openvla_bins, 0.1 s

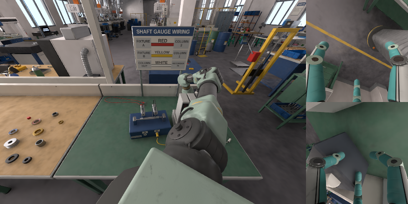R 329 -23 908, 42 61 67, -73 -21 65, 67, tips 0 -43 146, 37 21 147, -32 23 146. L -503 355 32, 0 77 64, 50 -56 66, 142, tips 0 82 147, 71 -41 147, -71 -41 147. Base. Head -60 40. Camera 652, 0 -76 -64

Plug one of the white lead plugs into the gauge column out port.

127 128 128 129 130 130 107 128 129 128 126 127 128 128 128 128 128 128 128 128 128 128 255 128 128 128 128 128 128 128 128 128 128 128 128 128 128
